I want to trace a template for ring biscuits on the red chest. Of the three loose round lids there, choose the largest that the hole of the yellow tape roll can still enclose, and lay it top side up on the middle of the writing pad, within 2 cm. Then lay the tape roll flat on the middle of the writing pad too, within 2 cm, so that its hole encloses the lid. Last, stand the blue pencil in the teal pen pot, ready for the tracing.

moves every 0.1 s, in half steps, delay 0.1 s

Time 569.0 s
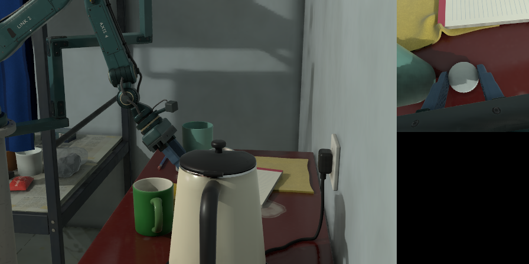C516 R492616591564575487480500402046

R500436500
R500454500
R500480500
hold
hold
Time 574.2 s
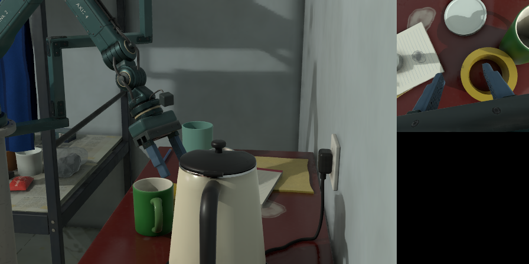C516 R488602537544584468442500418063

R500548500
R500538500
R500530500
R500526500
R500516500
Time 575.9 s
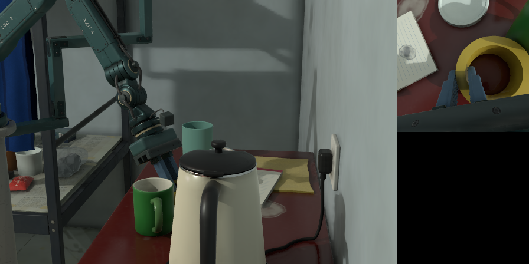C516 R488611537544584468442500418017

R500448500
R500474500
hold
hold
R524500518500498500500
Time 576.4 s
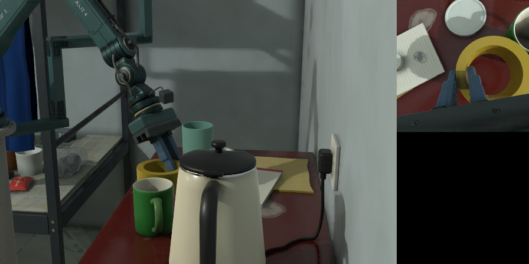C516 R488600537544584469442500418017

R547502537500496500500
R565502552498492500500
R576502560498490500500
R578502562500488500500
R579502564500488500500
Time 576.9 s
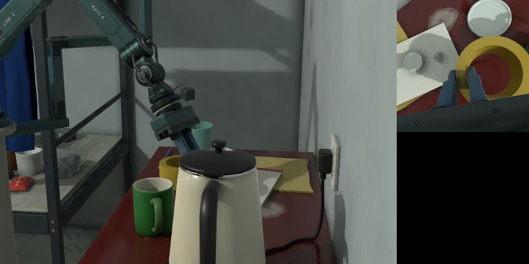C516 R501601547546584470446499416017

R579500564500488500500
R579500564500488500500
R576502560500488498500
R571502555500490498500
R558500547500494500500
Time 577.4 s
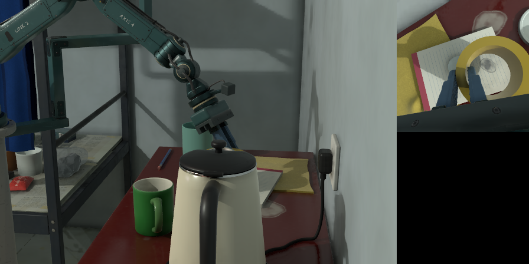C516 R523601564549584476456500410017

R545500537500496500500
R525500520
R509500505
hold
hold
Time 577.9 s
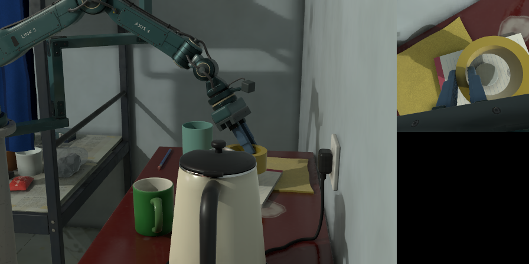C516 R533602571550584478459500409017

R498516500
R500532500
R500534500
R500524500
R500522500
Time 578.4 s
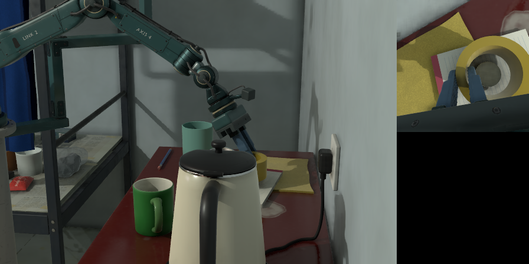C516 R533607571550584478459500409017

R500520500
R500512500
hold
hold
R498500500500500500517
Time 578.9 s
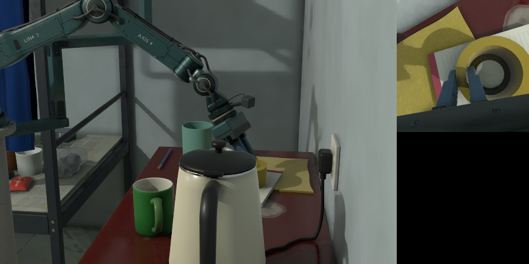C516 R533611571550584478459500409017

hold
hold
hold
R500496500
R500472502508504501500
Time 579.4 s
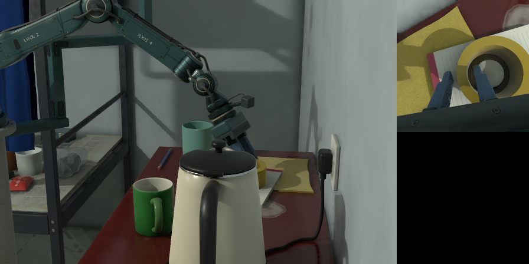C516 R532611571550584478459500409034

R500444502516510502500
R497420504523516505500
R491410509533522507500
R469416520539528510500
R445432530541532512500
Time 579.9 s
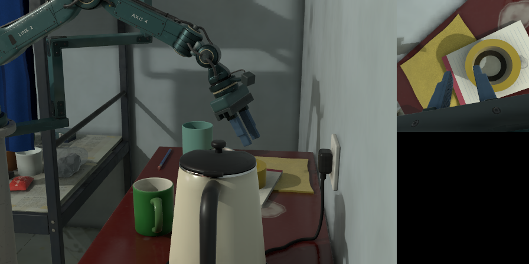C516 R531593573545589489447517417034

R427458542542532514500
R418482547542534516500
R416496546540534520500
R416500546539534522500
R416502546539534524500
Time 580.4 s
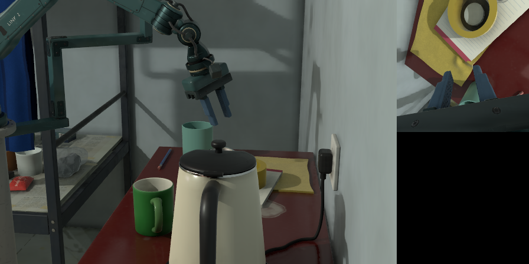C516 R511585584531594512421533448034

R418504547539534524500
R416504548537534526500
R414510548534534529500
R418530547534534531500
R425550544532532531500
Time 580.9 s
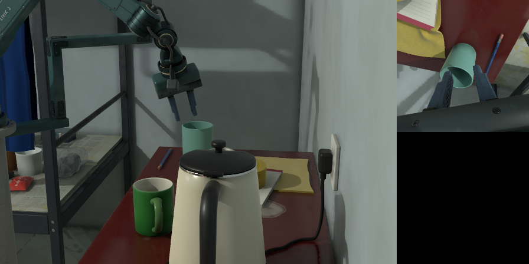C516 R489586597518592535404524486034

R436568535528528528500
R452572527523524524500
R465566519515518518500
R476554513510512514500
R487532506
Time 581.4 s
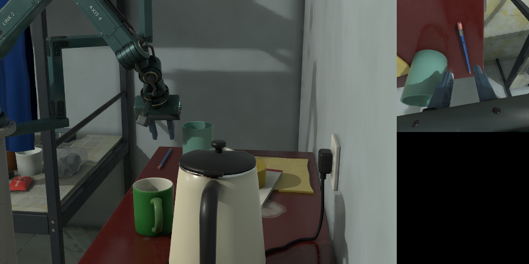C516 R475603605508586551401503511034

R495510503504502503500
hold
R500500500
R500504500498498500494
R500526500
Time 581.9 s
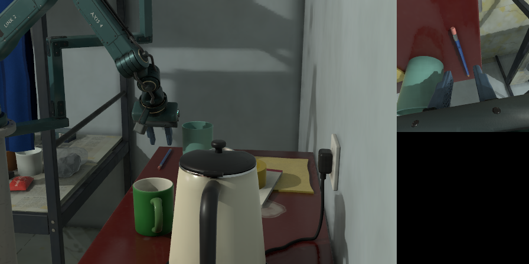C516 R474606605507585553401500513034

R500548502500500500500
R500552502
R500542500
R500534500
R500528500
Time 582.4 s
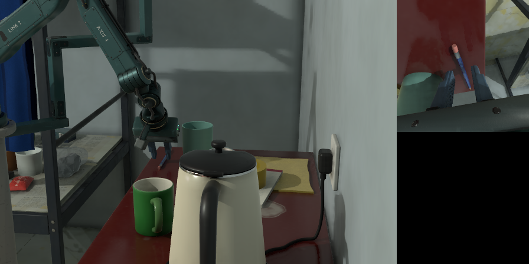C516 R474617606507585553401500513028

R500516500
hold
hold
R500500500500500500472
hold
hold
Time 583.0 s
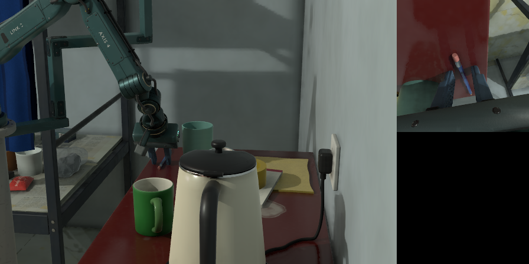C516 R474620606507585553401500513028

hold
hold
hold
R500496500
R500476500
R500454500
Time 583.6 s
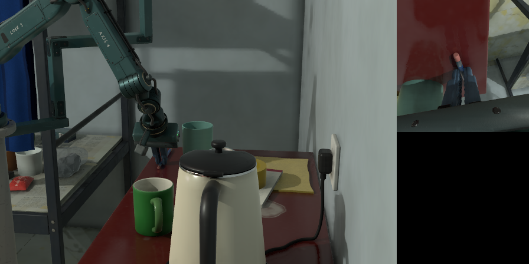C516 R474619606507585553401500513007

R500442500
R500446500
R500466500
hold
hold
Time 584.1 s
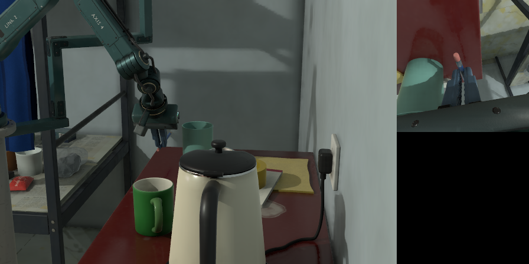C516 R474607606507585552401500513007

hold
R500470498491492491500
R501438496483480481500
R503420496474470472500
R503420494468464467500
R505424493464462466500
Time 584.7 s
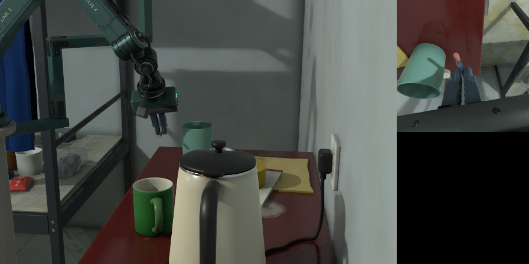C516 R475596605512589544401513499007

R507428495464460468500
R515434496464462470500
R525438496464462470500
R541444494462462470500
R553450496462462472500
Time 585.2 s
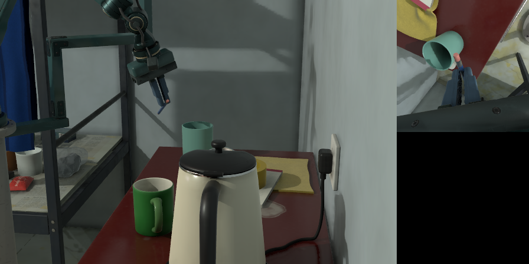C516 R478577603527594520416533457007

R565458497460462472500
R573464497459462474500
R581468498459464476500
R587468499459468478500
R581472498466476483500
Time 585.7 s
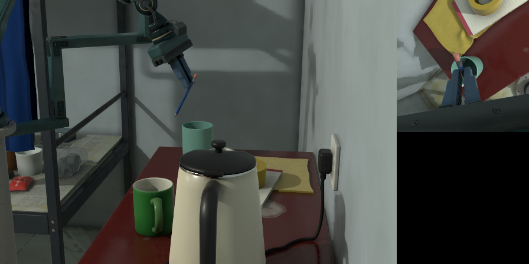C516 R496566602546589499446527420007

R567478500475482488500
R538488502487490492500
hold
hold
hold
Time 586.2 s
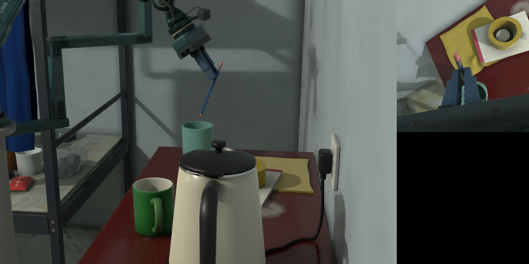C516 R510561602556582489460515409007

R495528503
R491558507
R488578510
R486580512
R488574510
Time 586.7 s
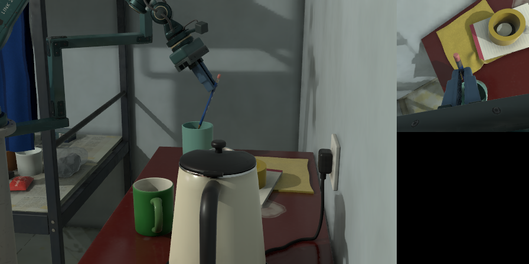C516 R508572603556582489460515410007

R491564509
R493548507
R493536505
R495528503
R495522503
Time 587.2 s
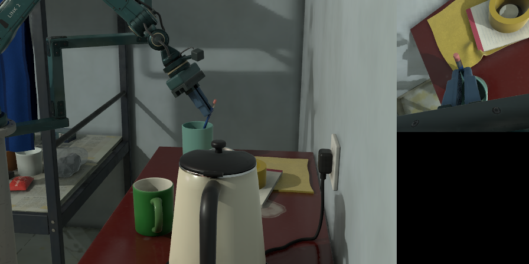C516 R506587606556582489460515410007

R498514502
hold
R500500500
hold
R500500500500500500540
R500500500500500500540
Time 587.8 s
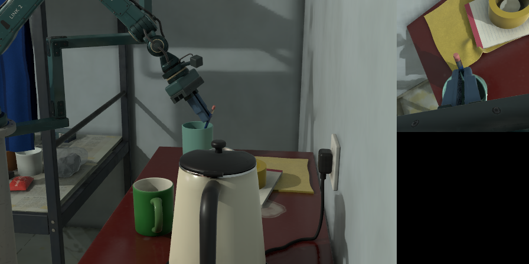C516 R505590606556582489460515410007

R500500500500500500540
R500500500500500500540
R500500500500500500520
hold
hold
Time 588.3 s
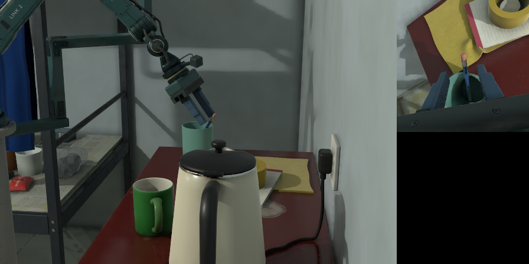C516 R505590606556582489460515410047

hold
R498496500
R490474503
R481448503
R473430506
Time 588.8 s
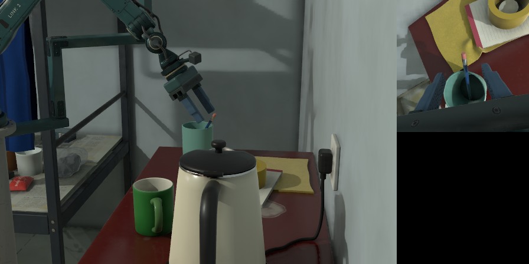C516 R504587606556582489460515410060

R469424506
R473432504
R479446503
R488470502
R496490501
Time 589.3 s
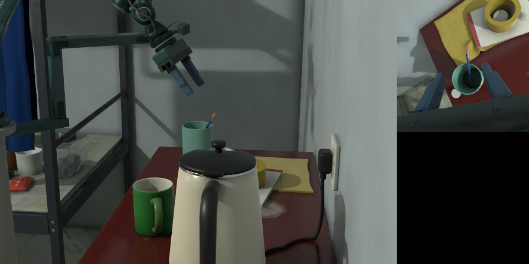C516 R497569608556582489460515410060

hold
hold
hold
hold
hold
